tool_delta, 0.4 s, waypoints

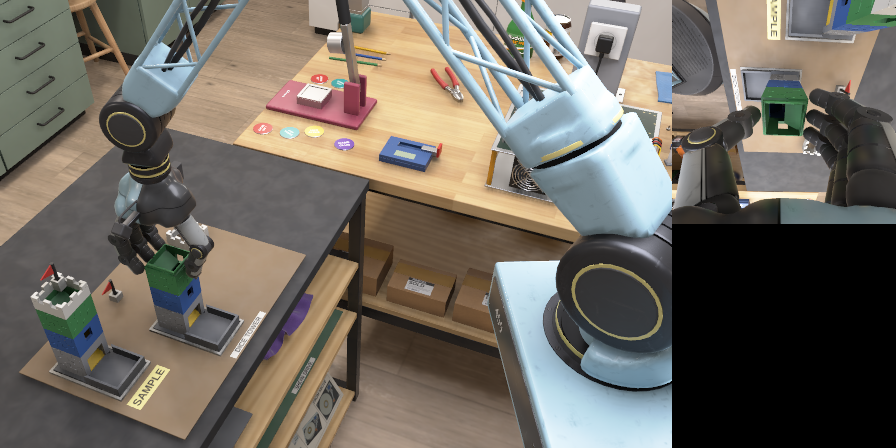R -271 802 827, -1 100 1, -92 -1 40, 63, tips 0 -44 176, 30 41 178, 0 42 178, -30 41 178. Camera 965, 0 66 75, 100 0 0

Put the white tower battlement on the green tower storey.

R487501477500500500512t500495500i500506500m500506500r500506500
